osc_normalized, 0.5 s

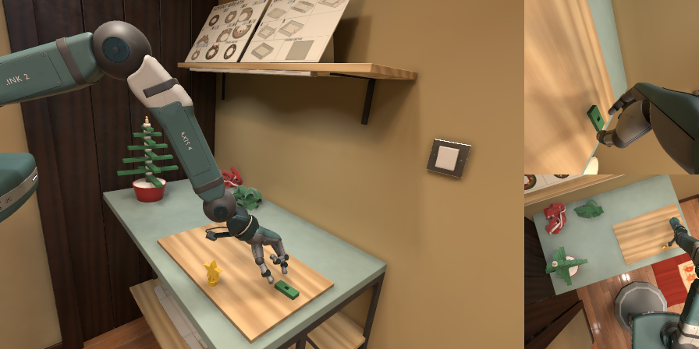R 695 -111 66, 24 -48 -85, 89 45 0, 23, tips 15 21 124, 15 73 126, 6 43 74. Base. Camera 413 -659 520, 35 88 -30, 93 -35 8

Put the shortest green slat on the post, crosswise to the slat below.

[0.135, -0.036, -0.201, -0.002, -0.002, -0.015, 0.53, 0.000, 0.000, 0.000, 0.000, 0.000, 0.000, 0.000, 0.000, 0.000, 0.000, 0.000, 0.000]
